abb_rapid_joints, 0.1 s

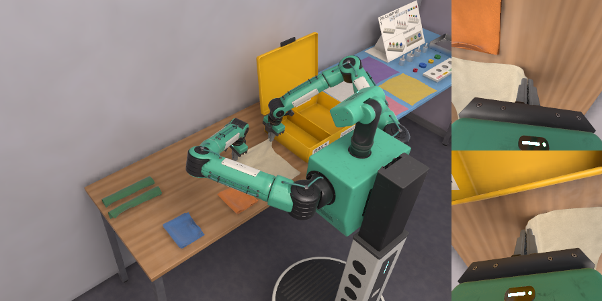R joints 107 25 -126 97 96 -58 -22, 622 -123 94, 13 0 -99, -99 1 -13, 2. L joints 95 29 -108 97 85 -70 -22, 623 111 96, 14 -1 -99, 99 -1 14, 2. Torso joints 621. Base. Camera -554 1061 1519, 59 -45 -67, -62 -79 -1
T_ROB_R: MoveAbsJ [107.2,25.1,-125.7,97.0,95.6,-57.9,-21.8], vmax, fine, tool0;
T_ROB_R: g_MoveTo 1.9;
T_ROB_L: MoveAbsJ [95.2,29.5,-108.3,96.8,84.8,-70.2,-21.7], vmax, fine, tool0;
T_ROB_L: g_MoveTo 1.9;
Set_torso [620.8];
Set_base [0.0,0.0,0.0];

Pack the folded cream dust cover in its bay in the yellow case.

T_ROB_R: MoveAbsJ [107.8,27.5,-124.3,103.0,88.7,-58.1,-15.5], vmax, fine, tool0;
T_ROB_R: g_MoveTo 0.0;
T_ROB_L: MoveAbsJ [96.6,31.2,-108.9,102.7,80.5,-69.5,-16.4], vmax, fine, tool0;
T_ROB_L: g_MoveTo 0.0;
Set_torso [619.8];
